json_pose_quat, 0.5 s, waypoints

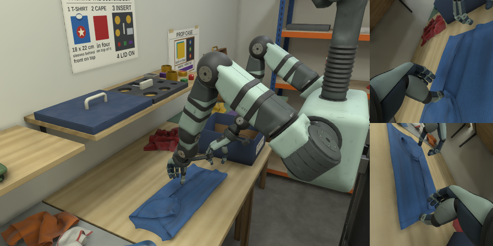R 436 -135 76, 0 0 -100, 84 54 0, 33, tips 12 17 104, 17 62 106, 3 62 106, -11 63 102. L 501 70 92, 0 0 -100, -83 56 0, 34, tips 12 -16 105, 17 -62 105, 3 -63 105, -10 -63 102. Base. Camera 38 841 693, 45 -80 -39, -87 -49 0
{"right": {"position": [0.436, -0.135, 0.076], "rotation": [0.001, -0.481, -0.877, -0.001], "gripper": 0.033, "thumb": [0.012, 0.017, 0.104], "index": [0.017, 0.062, 0.106], "middle": [0.003, 0.062, 0.106], "ring": [-0.011, 0.063, 0.102]}, "left": {"position": [0.501, 0.070, 0.092], "rotation": [0.001, -0.468, 0.884, 0.001], "gripper": 0.034, "thumb": [0.012, -0.016, 0.105], "index": [0.017, -0.062, 0.105], "middle": [0.003, -0.063, 0.105], "ring": [-0.010, -0.063, 0.102]}, "base": [0.000, 0.000, 0.000]}

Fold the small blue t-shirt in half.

{"right": {"position": [0.424, -0.136, 0.068], "rotation": [0.002, -0.229, -0.973, -0.005], "thumb": [0.013, 0.017, 0.105]}, "left": {"position": [0.540, -0.060, 0.079], "rotation": [0.002, -0.195, 0.981, -0.002], "thumb": [0.013, -0.016, 0.105], "middle": [0.003, -0.062, 0.105]}}
